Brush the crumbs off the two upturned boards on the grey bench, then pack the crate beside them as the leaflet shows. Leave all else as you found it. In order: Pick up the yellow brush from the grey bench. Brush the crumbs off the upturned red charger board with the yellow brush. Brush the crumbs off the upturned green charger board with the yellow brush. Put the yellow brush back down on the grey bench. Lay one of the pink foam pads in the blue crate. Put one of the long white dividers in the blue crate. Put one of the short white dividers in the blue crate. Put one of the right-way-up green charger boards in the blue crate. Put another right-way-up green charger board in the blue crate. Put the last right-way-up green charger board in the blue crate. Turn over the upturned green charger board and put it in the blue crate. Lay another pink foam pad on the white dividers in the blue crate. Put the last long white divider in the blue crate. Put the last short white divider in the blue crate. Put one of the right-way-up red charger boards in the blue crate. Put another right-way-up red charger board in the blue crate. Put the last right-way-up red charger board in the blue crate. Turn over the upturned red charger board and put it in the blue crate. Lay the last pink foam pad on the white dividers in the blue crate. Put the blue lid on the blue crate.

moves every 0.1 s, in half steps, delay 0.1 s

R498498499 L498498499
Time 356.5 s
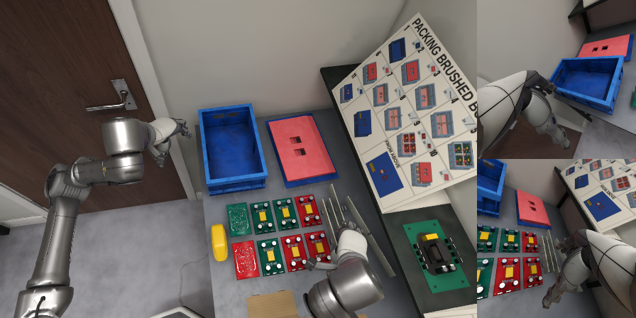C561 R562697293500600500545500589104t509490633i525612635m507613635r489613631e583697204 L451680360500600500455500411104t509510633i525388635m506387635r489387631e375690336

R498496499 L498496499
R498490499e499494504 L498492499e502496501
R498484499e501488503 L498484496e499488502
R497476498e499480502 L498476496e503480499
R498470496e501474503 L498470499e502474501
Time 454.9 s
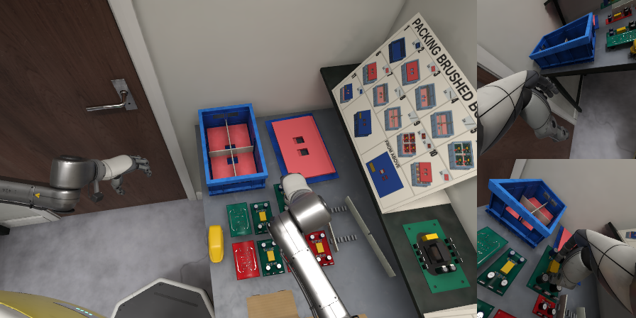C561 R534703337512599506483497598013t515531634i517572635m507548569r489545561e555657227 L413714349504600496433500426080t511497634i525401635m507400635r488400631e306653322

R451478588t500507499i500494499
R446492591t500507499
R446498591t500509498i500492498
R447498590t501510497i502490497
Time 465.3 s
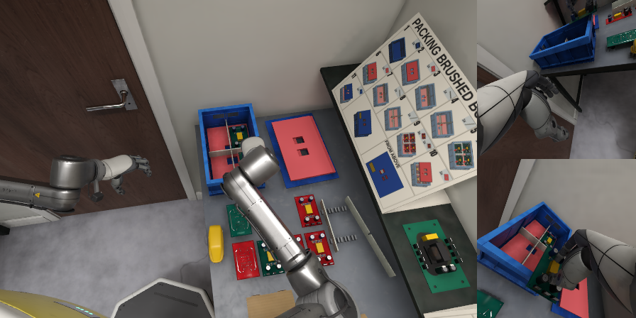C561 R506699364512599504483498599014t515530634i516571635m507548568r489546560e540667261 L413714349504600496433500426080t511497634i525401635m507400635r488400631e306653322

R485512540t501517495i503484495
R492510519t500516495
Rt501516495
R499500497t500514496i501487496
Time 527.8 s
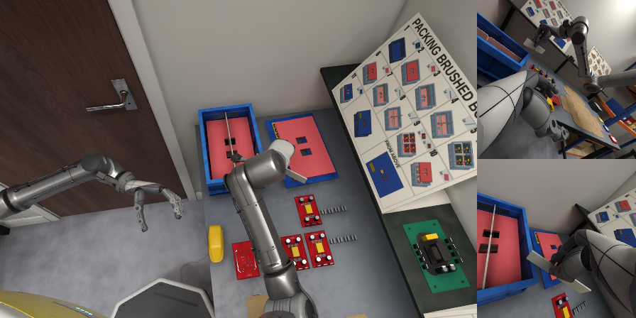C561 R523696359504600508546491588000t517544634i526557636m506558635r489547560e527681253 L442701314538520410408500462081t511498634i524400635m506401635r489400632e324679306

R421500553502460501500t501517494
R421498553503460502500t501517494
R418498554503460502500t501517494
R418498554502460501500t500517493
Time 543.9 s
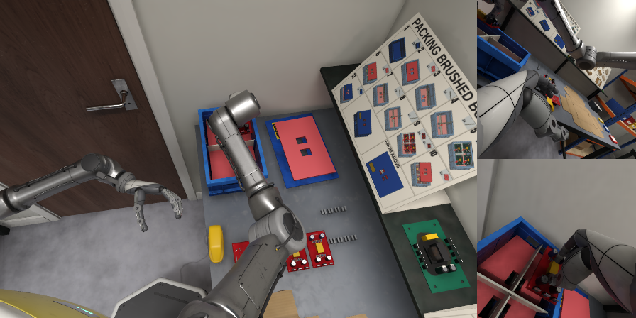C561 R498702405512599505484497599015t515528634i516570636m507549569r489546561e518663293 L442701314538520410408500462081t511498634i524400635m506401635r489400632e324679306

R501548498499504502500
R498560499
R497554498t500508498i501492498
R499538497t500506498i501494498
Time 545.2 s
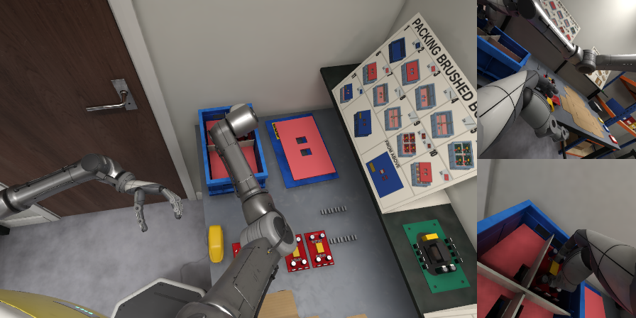C561 R498715405511599504485497599020t514525634i516574636m507549569r489546561e515666291 L441701314538520410408500462081t511498634i524400635m506401635r489400632e324679306

R508418488t500501500m500499505r500498505
R517412475t500501500i500501500m500500506r500499506
R534440446m500500507r500499506
R550476418m500500506r500499505
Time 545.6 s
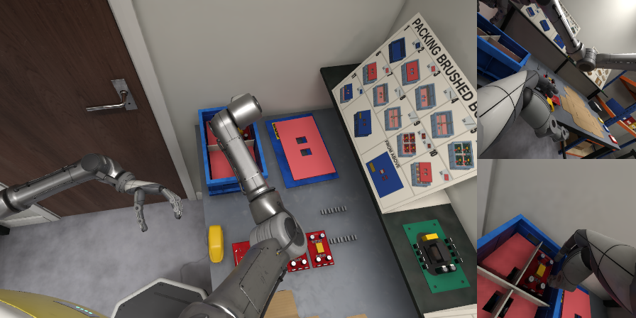C561 R500700402511599505485496599021t514525634i516577636m507548574r489544566e519664291 L441701314538520410408500462081t511498634i524400635m506401635r489400632e324679306

R562494404m499500502r500499504
R563498402m499500502e567508415
R563500402497498501500
R562502404
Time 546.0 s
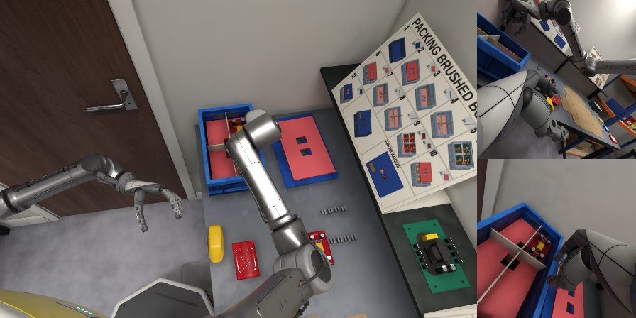C561 R514699380512599505485496599021t514525634i516577636m506548579r489543571e536667269 L442701314538520410408500462081t511498634i524400635m506401635r489400632e324679306

R562500404m500499501
R560500403500500500500
R560502403m500500501
R560506403
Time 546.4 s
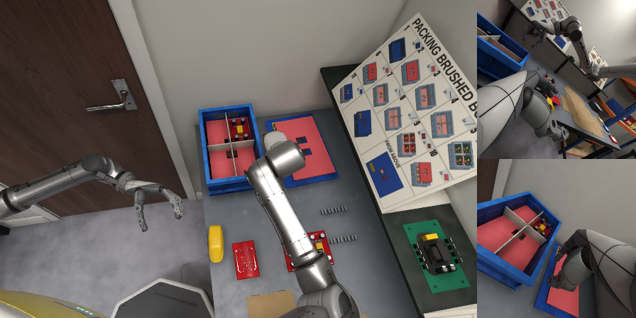C561 R526699360512599506484496599020t514525634i516577636m506547580r489543571e546666248 L442701314538520410408500462081t511498634i524400635m506401635r489400632e324679306

R562512404
R559522405497498501500
R556534410
R553542413
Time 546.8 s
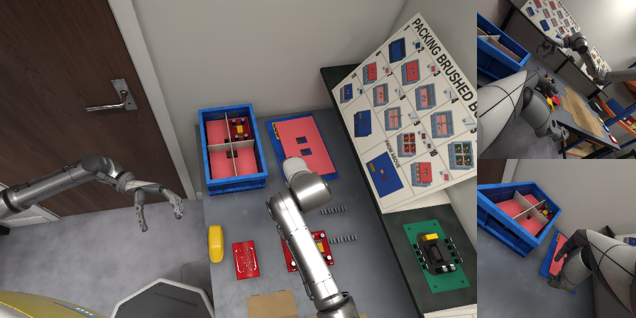C561 R539704340511599505483497599021t514525634i516577636m506547580r489543571e552662227 L442701314538521410408500462081t511498634i524400635m506401635r489400632e324679306

R552546415
R553546413
R553548413
R552548415501500498500
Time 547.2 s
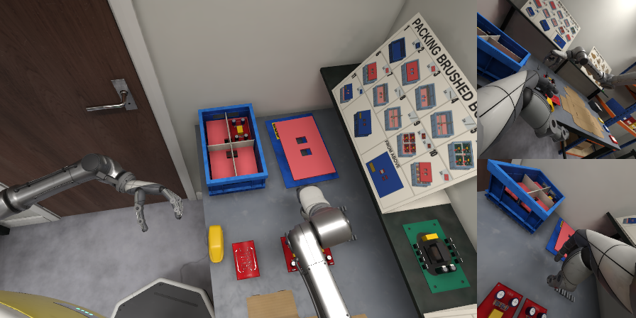C561 R550714322511599505483497599021t514525634i516577636m506547580r489543571e553656208 L442701314538521410408500462081t511498634i524400635m506401635r489400632e325679306

R551548416
R550546418
R540536433
R528526451498498499500
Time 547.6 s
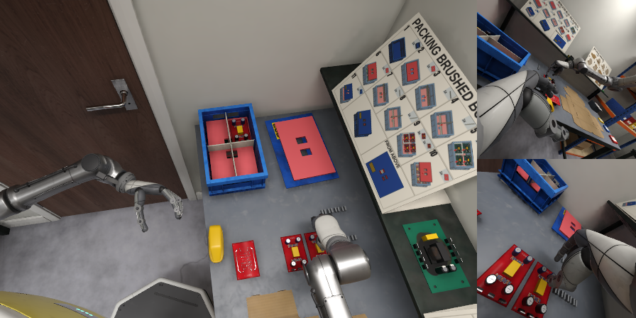C561 R560724306512599506483496599021t514525634i516577636m506547580r489543571e553650195 L442701314538521410408500461081t511498634i524400635m506401635r489400632e325679306

R513514473
R505504489
hold
hold
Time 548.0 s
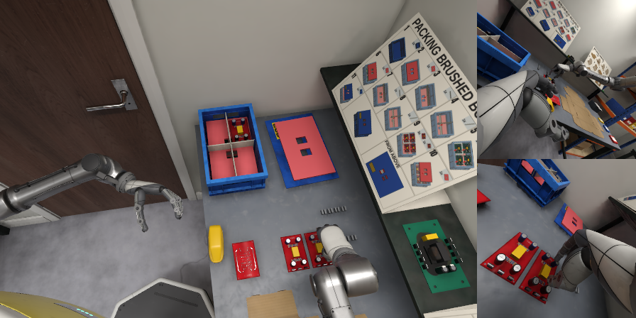C561 R563726303512599505482497598021t514525634i516577636m506547580r489543571e553648193 L442701314538521410408500462081t511498634i524400635m506401635r489400632e325679306

hold
hold
hold
R494498501
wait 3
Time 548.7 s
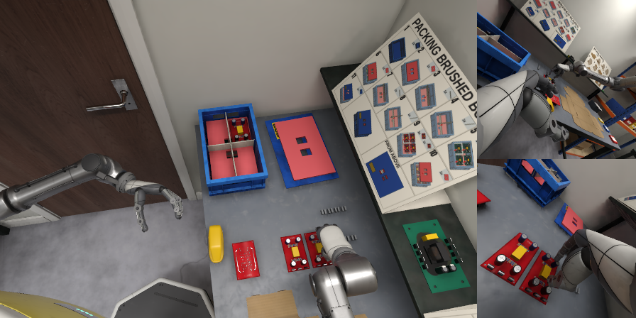C561 R562726303512599505482497598021t514525634i516577636m506547580r489543571e553649193 L442701314538521410408500462081t511498634i524400635m506401635r489400632e325679306

R496510499
R496524499500502500500
R496530499
R497528498t500501500i500497500
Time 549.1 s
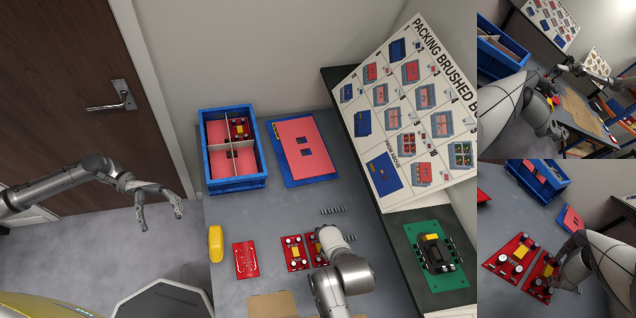C561 R562729303512599505483497599021t514525634i516577636m506547580r489543571e551652194 L442701314538521410408500462081t511498634i524400635m506401635r489400632e325679306

R497524498t501505500i500494500
R497516498i500494500
R498506499t500501500i500494500
Ri500498499
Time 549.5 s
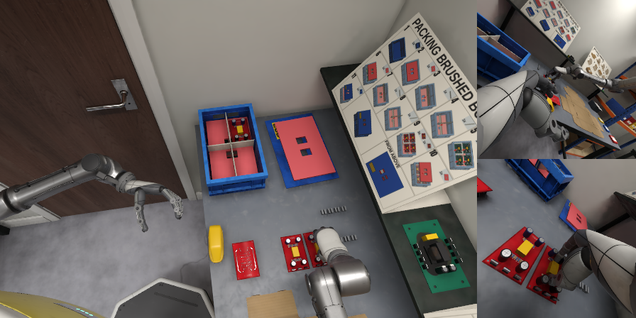C561 R562734303512599505483497599016t515528634i516573636m506547580r489543571e550654195 L442701314538521410408500462081t511498634i524400635m506401635r489400632e325679306

Rt501506499i501492498m500500499r500500499
Rt501514497i501487496m500500496r500500497
Rt501511498i501490498
Rt501508498i501493498m500500497r500500497
Rt500507498m500500497r500500497
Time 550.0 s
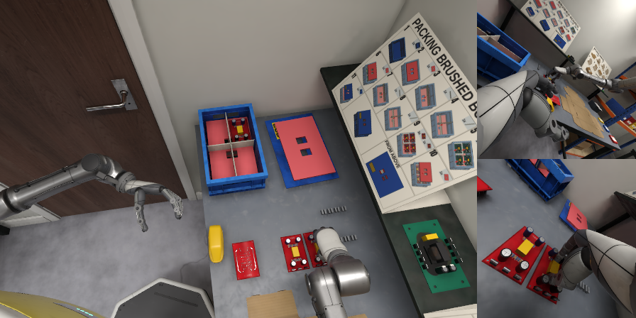C561 R562734303512599505483497599014t515529634i516571635m507547577r489544569e550654195 L442701314538521410408500462081t511498634i524400635m506401635r489400632e325679306

Rt500507498m500500497r500500497
Rt500507498i501492498m500500497r500500497
R499498497t500507498m500500497r500501497
hold
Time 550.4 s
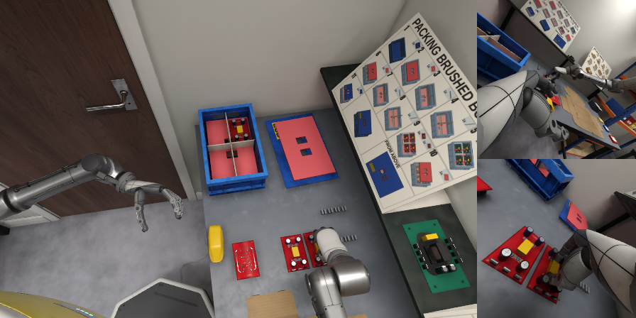C561 R562734303512599505483497599014t515529634i517571635m507547573r489544565e550654195 L442701314538521410408500462081t511498634i524400635m506401635r489400632e325679306

Rt500507499m500500497r500501498
R498492499
R498478499t500507499m500501498r500501498
R496462499
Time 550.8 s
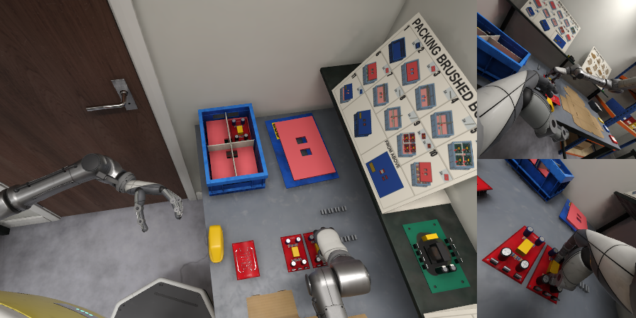C561 R562734303512599505483497599014t515529634i517571635m507547570r489545562e550654195 L442701314538521410408500462081t511498634i524400635m506401635r489400632e325679306

R494446501
R484440513
R464440539t501509498m500500499r500501500
R446444560t500508498e499528540
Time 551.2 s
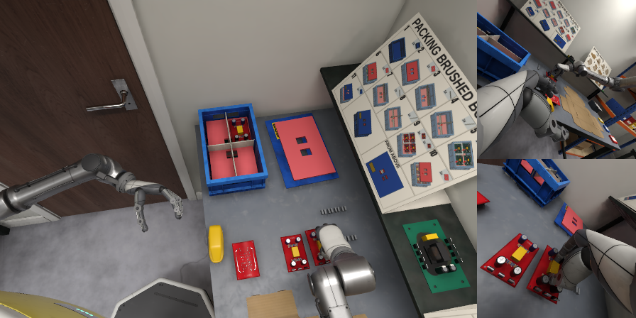C561 R560723305512599505483497599015t515529634i517571635m507548569r489546561e553650195 L442701314538521410408500462081t511498634i524400635m506401635r489400632e325679306

R436444570t500508498
R434444574t500507498
R434442574t501509498i501491498
R434444574t501511497i501489497r500500499
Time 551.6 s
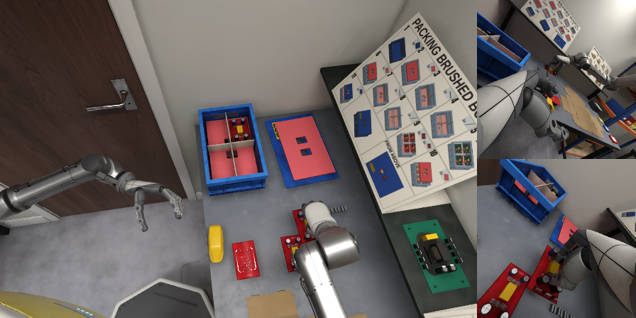C561 R547712320512599505483497599015t515529634i517571635m507548568r489546561e553657208 L442701314538520410408500462081t511498634i524400635m506401635r489400632e325679306

R432446573t501513497i502488497
R430452576t501515496i502486496
R428460579t501513497i502488497
R427474581t501511498i501490498m500500499
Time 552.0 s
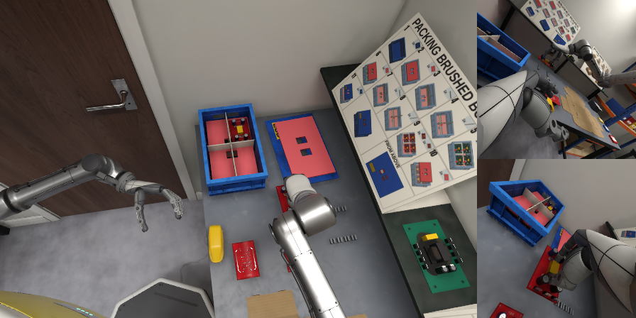C561 R534702336512599505483497599014t515529634i517570635m507548568r489546560e551663227 L442701314538521410408500462081t511498634i524400635m506401635r489400632e325679306

R426486583t501509498i501491498
R426494583t500510498i501489497
R426496583t501512497i502487496
R427498581t501514497i502485496
